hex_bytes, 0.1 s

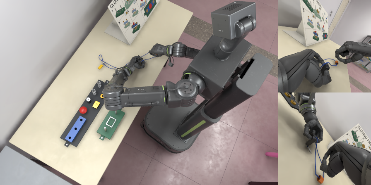R 186 1243 707, -14 97 20, -93 -20 30, 0, tips 15 35 90, 16 44 91, 6 37 57, -8 34 51, -18 34 46. L 128 1254 660, 89 40 19, 24 -5 -97, 7, tips 15 -25 91, 15 -51 93, 5 -38 52, -9 -36 47, -18 -35 43. Base. Camera 1292, 7 94 35, 100 -8 0

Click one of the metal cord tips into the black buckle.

8027ED86C89688B898FFF800800800800800800800800800800800800800800800800800800800800800FFF800800800800800800800800800800800800800800800800800800
